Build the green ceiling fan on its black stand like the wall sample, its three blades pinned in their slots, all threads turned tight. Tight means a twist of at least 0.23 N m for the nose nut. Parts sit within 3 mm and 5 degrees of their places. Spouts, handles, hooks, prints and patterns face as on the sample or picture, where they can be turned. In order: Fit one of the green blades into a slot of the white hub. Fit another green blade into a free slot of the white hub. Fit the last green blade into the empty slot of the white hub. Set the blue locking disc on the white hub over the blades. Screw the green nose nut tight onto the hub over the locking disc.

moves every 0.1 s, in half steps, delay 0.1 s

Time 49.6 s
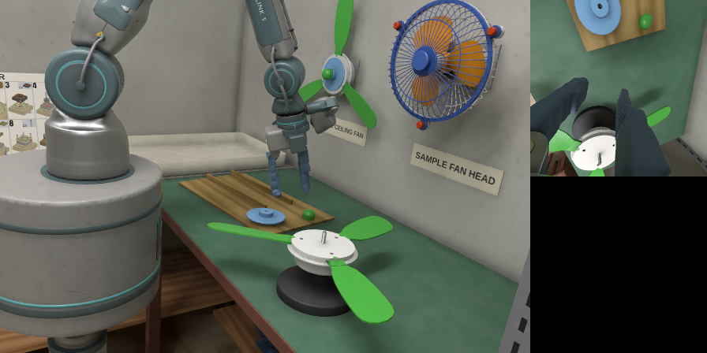C518 R528584494521597513597478508048e467440476

R468526606494486519500
R469532602489486517500
R475536591488488515500
R479538575488490511500
R483538555489492507500
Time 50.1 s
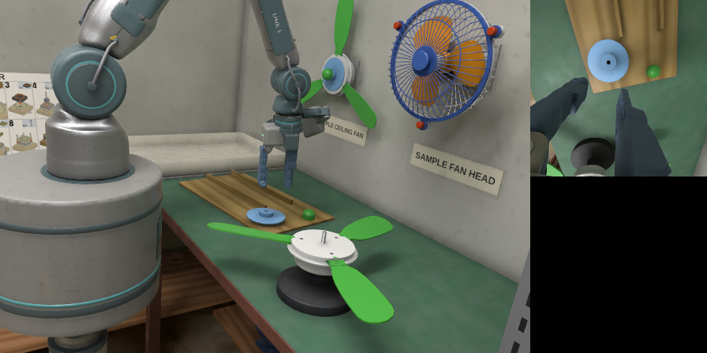C518 R521593520504600506598495520048e474448493

R487536538493494504500
R493528519495496503500
R496518507
R498508499499500502500
hold
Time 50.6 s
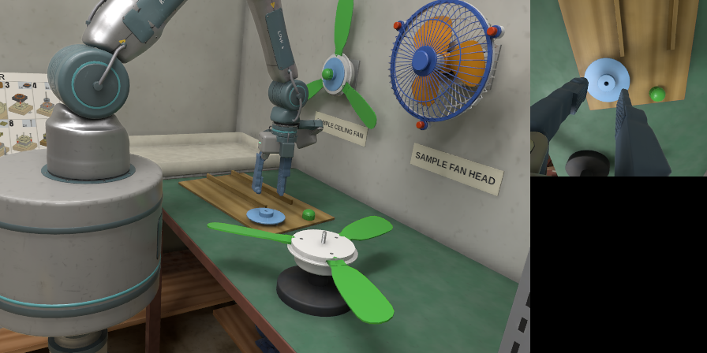C518 R519601527501600500597500525048e477453500

hold
hold
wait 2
R499498498
R499498496
hold
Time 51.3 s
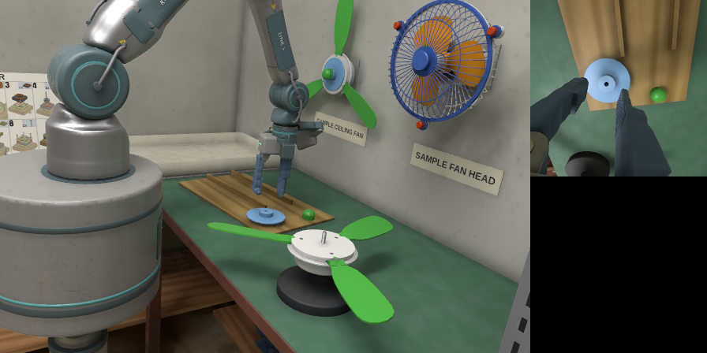C518 R519601527500600500597500524048e477454500

hold
hold
R497514497
R495530497
R495540497
R496542499
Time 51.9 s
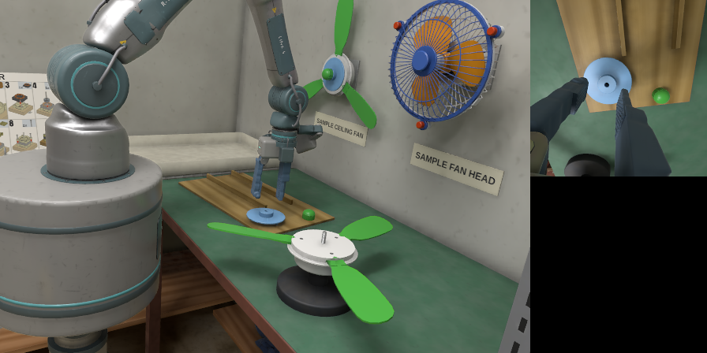C518 R518605526500600500597500524048e480457502

R496538499
R499530498
R499516498
R497508497502500500483
R494502499
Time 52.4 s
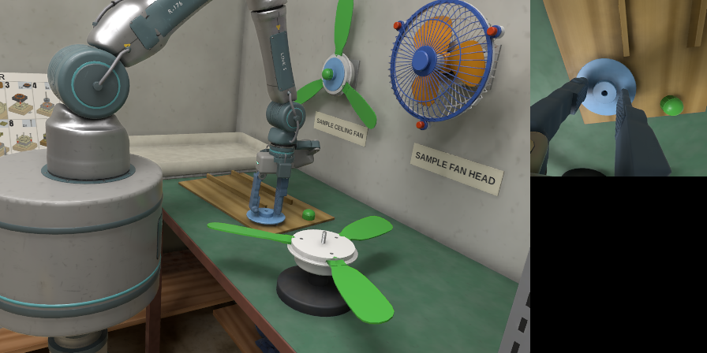C518 R518613526500600500597500524048e484462505

hold
hold
R499498498
hold
hold
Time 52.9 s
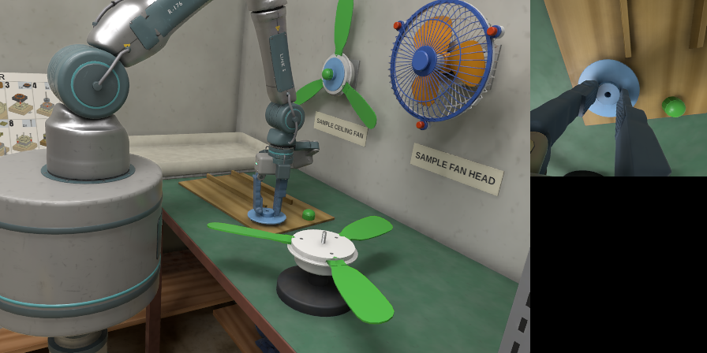C518 R517614526500600500597500524033e484462504

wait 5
R499500498500500500495
hold
hold
hold
hold
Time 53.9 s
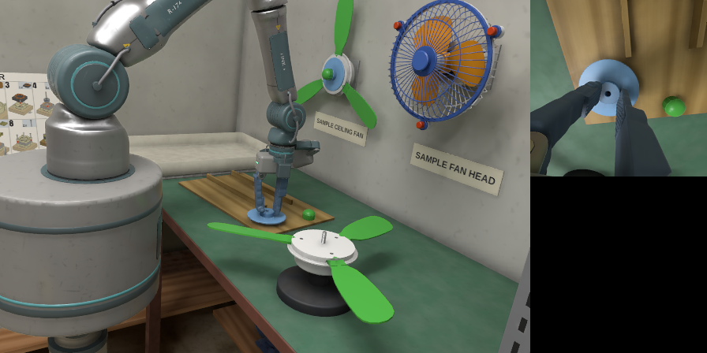C518 R517613526499600500597501524028e484461504

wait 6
R500500500501500496516
R500498500
hold
R499498498
hold
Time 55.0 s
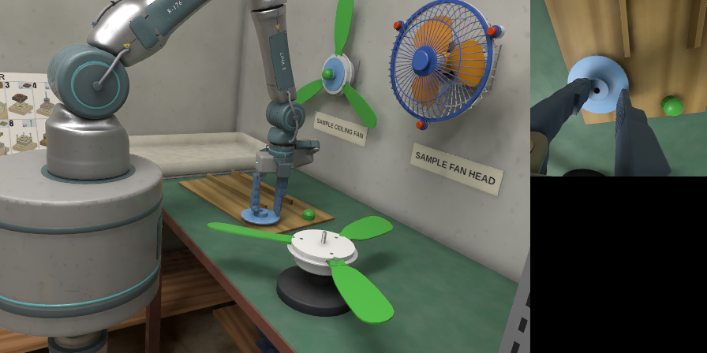C518 R518613526500600500597500524044e484461504

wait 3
R499502498
R499506498
R499498498500500500500
hold
hold
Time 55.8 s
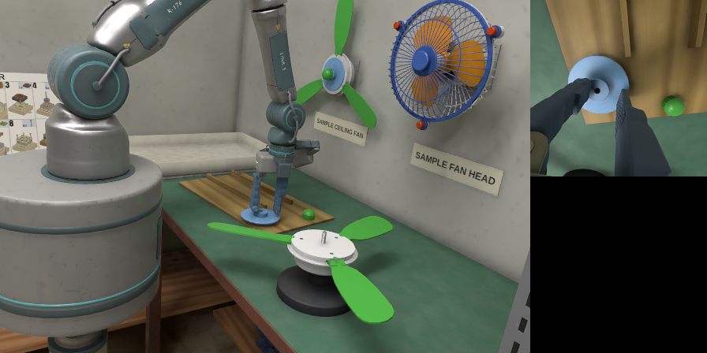C518 R518613526499600500597501524044e484461504

hold
hold
hold
R500494500500500498504
R496490499
R485492496
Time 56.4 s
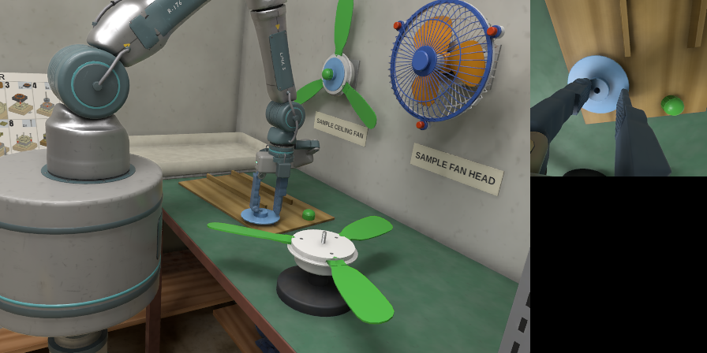C518 R518612526500600500597500524046e483460504

R475496493
R481502495
R492506498
R498506499
hold
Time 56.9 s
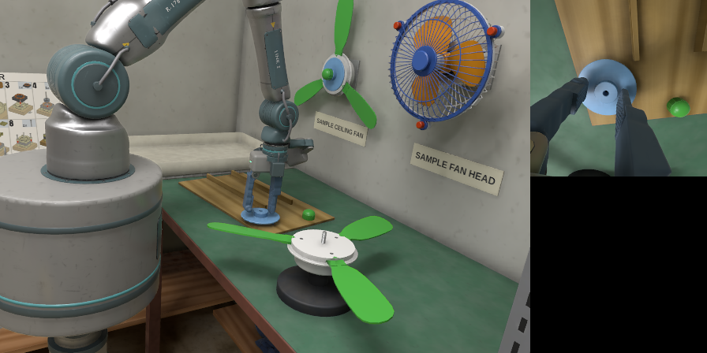C518 R514613525500600500597500524048e482460505

R499498498
hold
hold
R499502498
R499508498
R498510499
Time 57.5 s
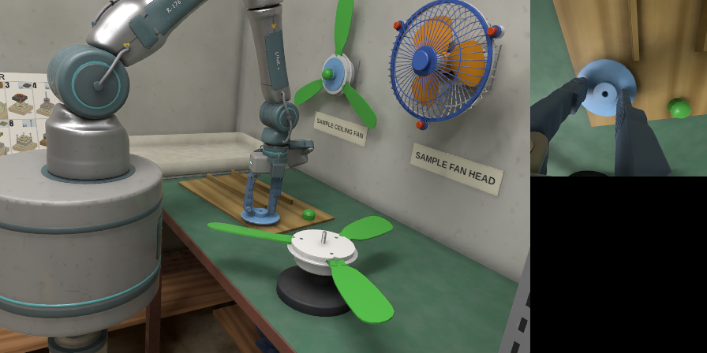C518 R514614525500600500597500524048e483461505

R498510499
R499498498
hold
hold
R498498499
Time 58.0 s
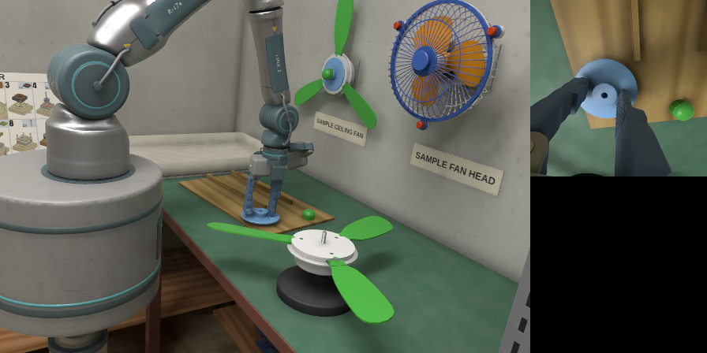C518 R514615525500600500597500524048e483461505

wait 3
R497498497
R493496496500500500483
hold
R496496499
R498498499
hold
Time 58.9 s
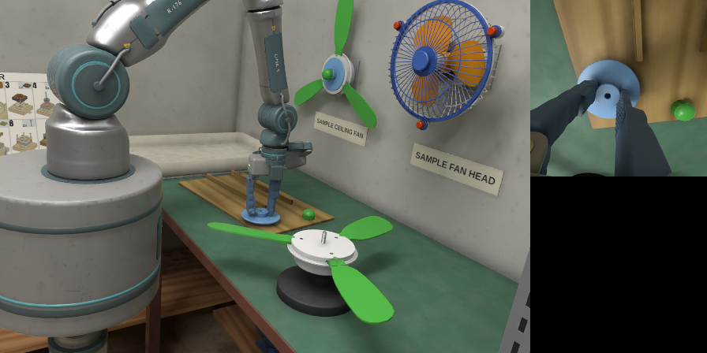C518 R513614525500600500597500524034e483461505

hold
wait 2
R499482498500500500504
R500462494500498500500
R505440474500488500500
R513426450500476500500
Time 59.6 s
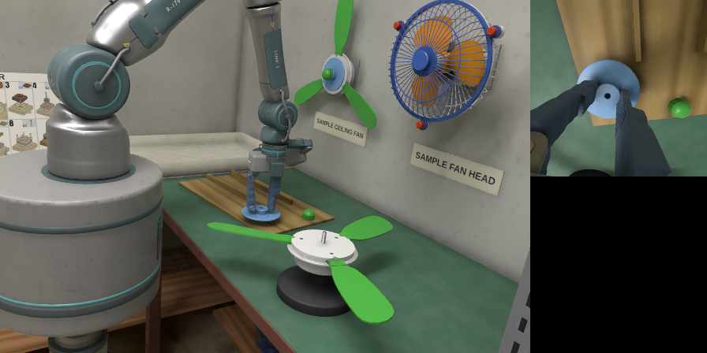C518 R513610525500600500597500526034e479456502

R521422423500464500500
R529426404500454500500
R531434393498448499500
R532442392497446501500
R532450390497446500500
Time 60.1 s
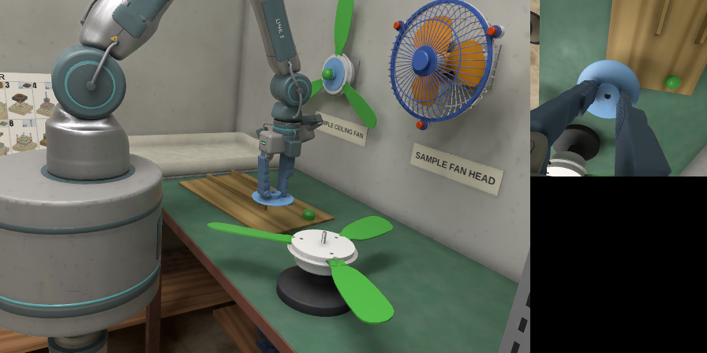C518 R520591502501600501580499560034e473444482

R534454391497446500500
R534458391497446500500
R534462390497446500500
R533468390497446499500
R531474391497446499500
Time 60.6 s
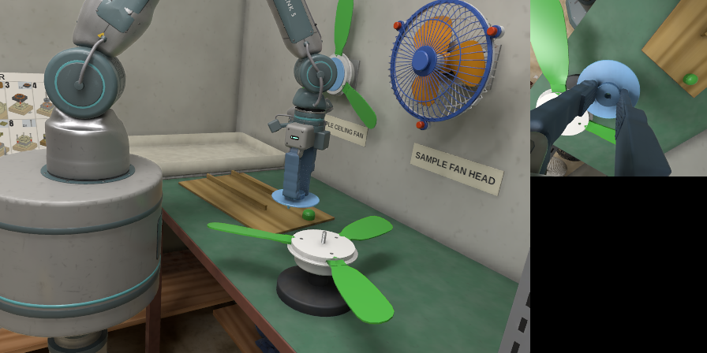C518 R529580474500600501542499591034e470440466

R530482399498450501500
R528490410496454501500
R522504427496464501500
R517514446498472498500
R509520470498484498500
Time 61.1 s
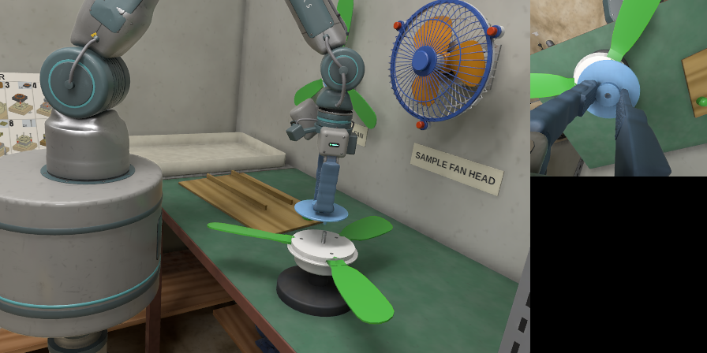C518 R537578450500600501503499600034e473443457

R502516486498492500500
R500508498
hold
hold
hold
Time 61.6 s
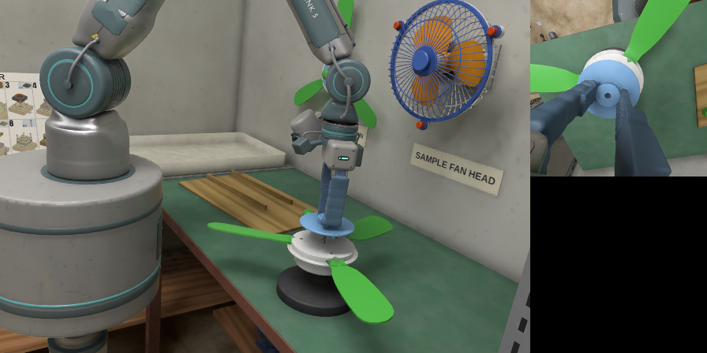C518 R538582447500600500497500600034e476444456

hold
hold
R496498504
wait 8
R498498502
R496504502
R496508504
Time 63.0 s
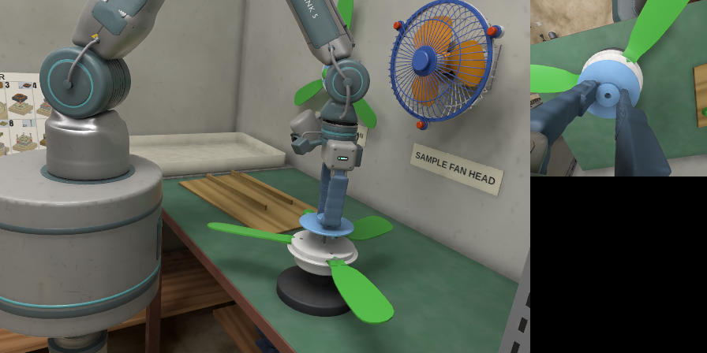C518 R538582448500600500497500600034e476444456

R496508504
R498506504
R498506502
R498508500
R498508500
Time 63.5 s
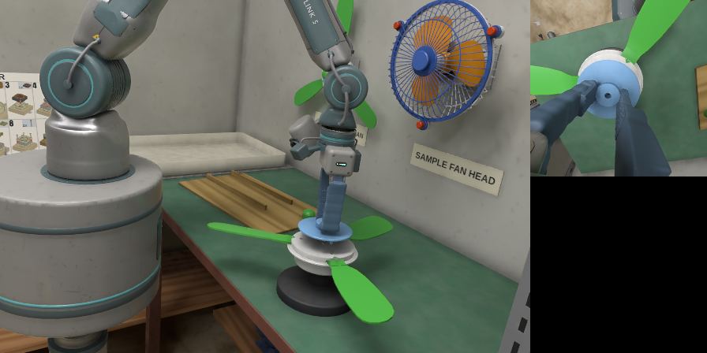C518 R537585448500600500497500600034e478445456

R498508502
R498508502
R498510502
R498508500
R498508500
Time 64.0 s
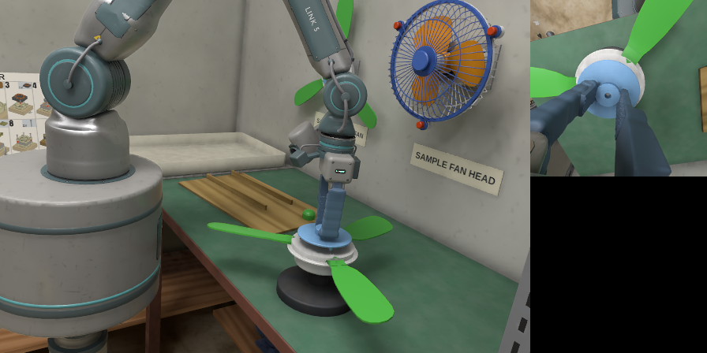C518 R538588448500600500497500600034e480447456

R496508500
R496510502
R496510502
R496514502
R498498502
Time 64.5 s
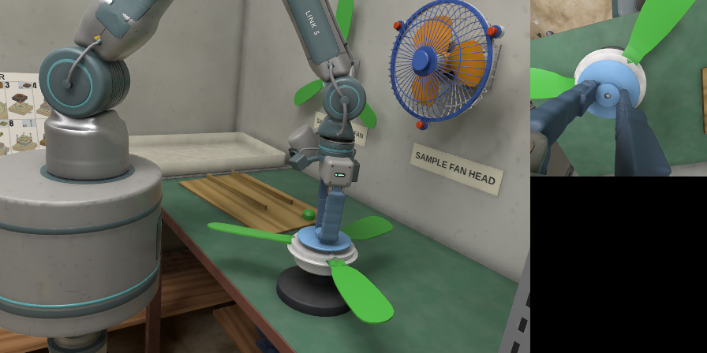C518 R537589448500600500497500600034e481448455

hold
hold
hold
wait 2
R496500502500492498500
R494504502500484498500
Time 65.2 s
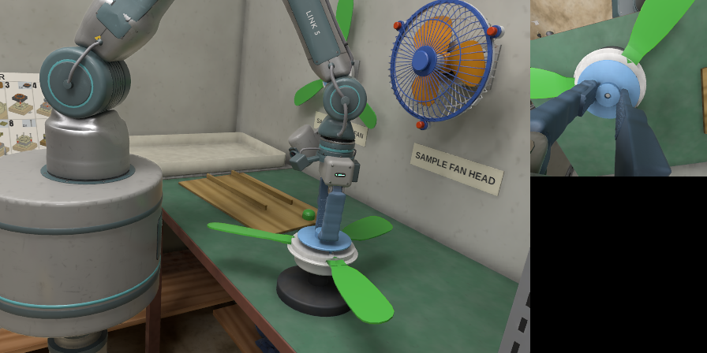C518 R537589448500600500495500600034e481447456

R492504500500474500500
R492504499500466500500
R492498501500462500500
R498496500500504500500
R500496500
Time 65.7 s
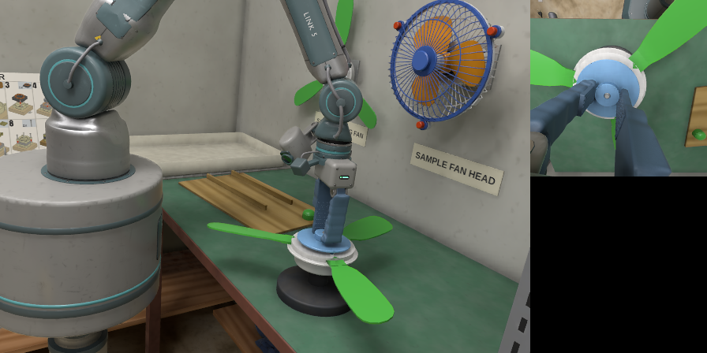C518 R536590448501600501474500597036e481447455

hold
hold
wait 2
R498498502498502500500
R500500502498504500500
R498504502
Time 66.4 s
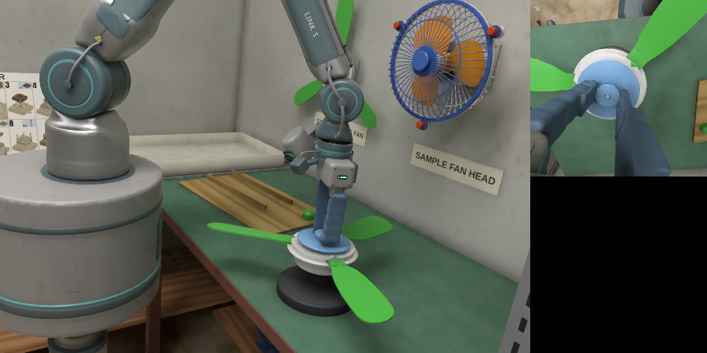C518 R537590448500600500485500599034e481448455

R498506500
R498508500
R498510502
R498510502
R498498502
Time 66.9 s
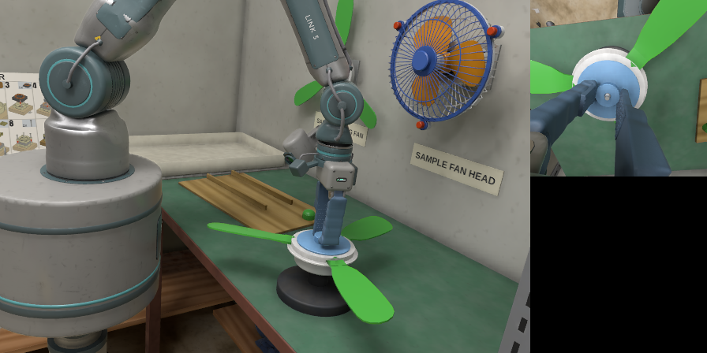C518 R537591448500600500486500599034e482448455

hold
hold
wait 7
R498498502500500500514
hold
hold
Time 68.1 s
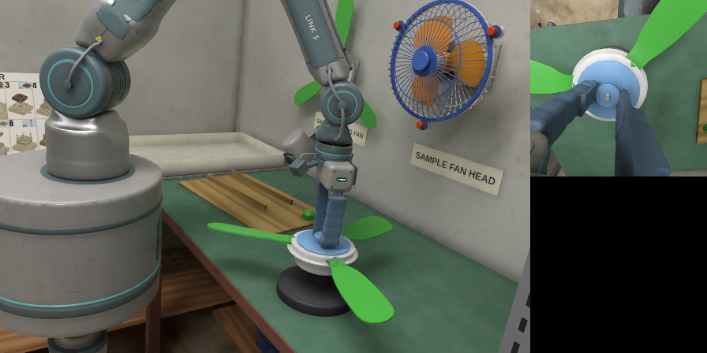C518 R537591448500600500486500599034e482448455

hold
hold
hold
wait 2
R497482504
R497464510500498500500
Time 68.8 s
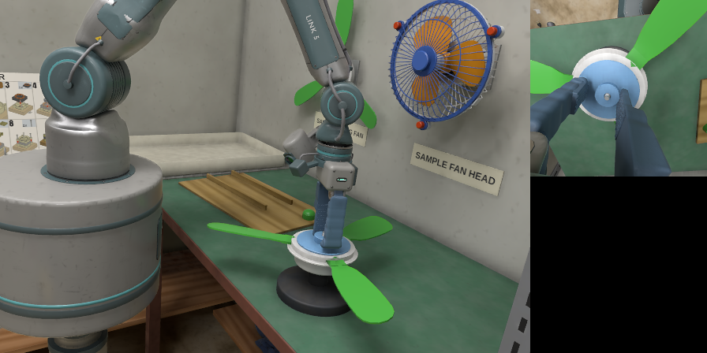C518 R537591448500600500486500599048e481448456

R498450528500490500500
R496448552500480500496
R499468585500466500500
R498494610500454500500
R500514623500448500500
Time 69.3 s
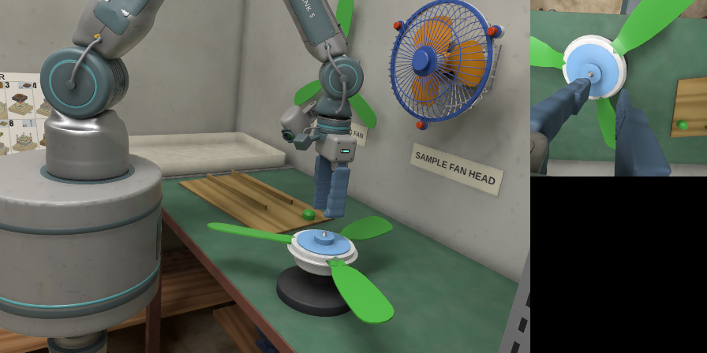C518 R537582465500600499463501593044e475444464

R499522622502448501500
R500528621502448501500
R499532620503448499500
R500536621503450500500
R499538620503450500500
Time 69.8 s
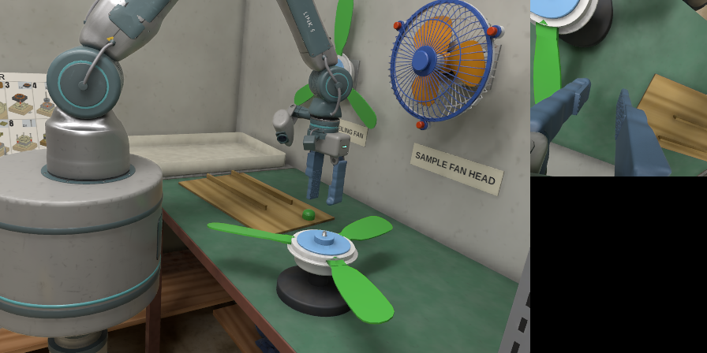C518 R537590497500600500425500566044e481449481

R500540618502450499500
R499540614502452499500
R501536604502456499500
R502532590503462501500
R500526571502468499500
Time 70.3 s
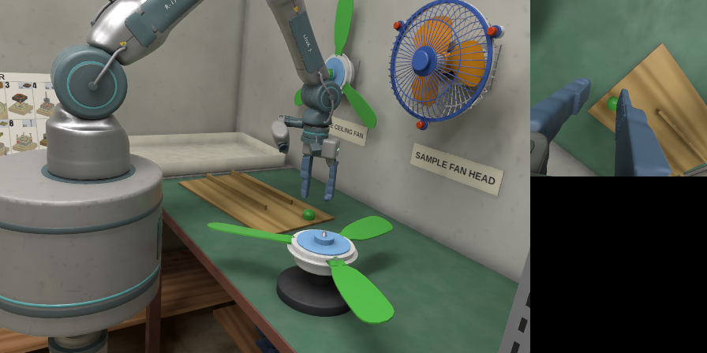C518 R538600526500600499405500531044e485459498

R498522555502476499500
R499514537502484500500
R501508522502490500500
R499502508
hold
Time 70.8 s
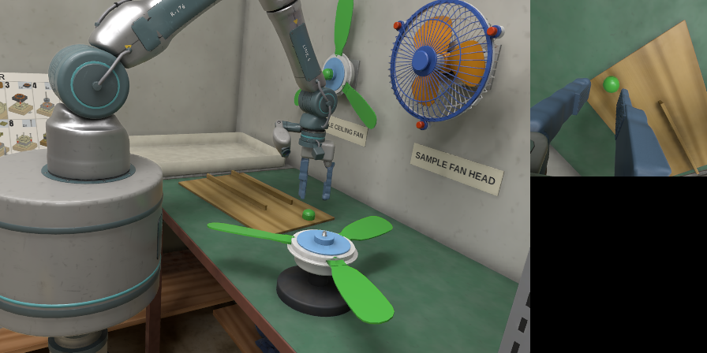C518 R538604535500600500401500517044e487464504

hold
hold
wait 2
R499496496
hold
R499498496
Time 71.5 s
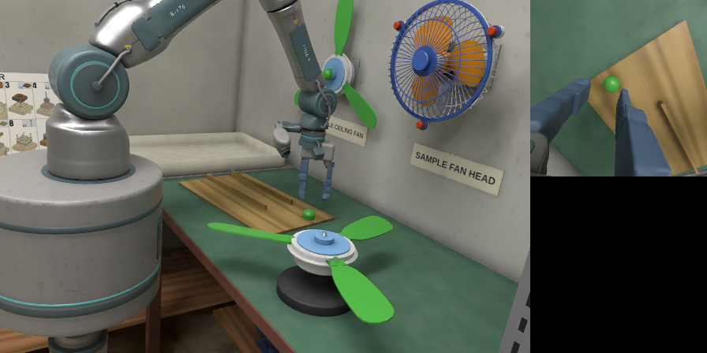C518 R538604535500600500401500517044e486463504

hold
R500498498
hold
R498506498
R494520499
R492534499
